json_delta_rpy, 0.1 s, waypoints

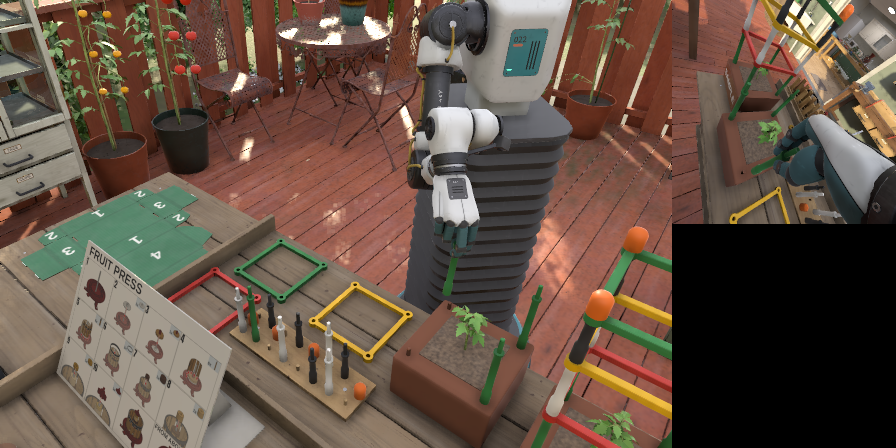R 488 -255 280, 2 0 -100, 100 -1 2, 5, tips 15 37 124, 24 55 126, 6 57 125, -10 43 56, -22 41 51. Base. Camera 1189 -558 869, -80 8 -59, 10 99 0

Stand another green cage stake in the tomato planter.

{"arm": {"position": {"x": -3.4, "y": 10.2, "z": -20.5}, "rotation": {"roll": -0.2, "pitch": 0.8, "yaw": 0.3}, "grip": 0.00, "thumb": {"thumb_x": 1.0, "thumb_y": 11.7, "thumb_z": -4.0}, "index": {"index_x": -1.6, "index_y": -6.9, "index_z": -2.4}, "middle": {"middle_x": -0.2, "middle_y": -5.9, "middle_z": -2.8}, "ring": {"ring_x": -0.1, "ring_y": 0.3, "ring_z": -0.2}, "little": {"little_x": 0.8, "little_y": -1.3, "little_z": 1.6}}, "base": {"forward": 0.0, "left": 0.2, "turn_left": 0.0}}
